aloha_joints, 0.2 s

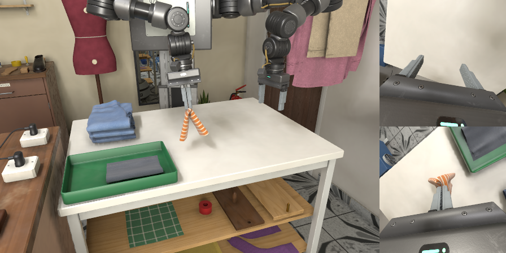R joints 95 -9 -105 93 -70 -13 10, 483 90 984, 26 13 -96, 5 -99 -12, 2. L joints 103 63 -124 129 -69 -9 -84, 368 398 950, 0 0 -100, -83 -57 0, 90. Torso joints 813. Base. Camera 1400 148 1313, -91 -6 -41, -5 100 -2
[1.790, 1.107, -2.162, 2.245, -1.196, -0.164, -1.463, 0.82, 1.651, -0.159, -1.824, 1.629, -1.225, -0.225, 0.175, 0.02, 0.813, 0.000, 0.000, 0.000]

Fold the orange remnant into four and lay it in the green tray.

[1.795, 1.106, -2.160, 2.249, -1.200, -0.160, -1.459, 0.82, 1.675, -0.079, -1.815, 1.664, -1.222, -0.216, 0.243, 0.00, 0.811, 0.000, 0.000, 0.000]
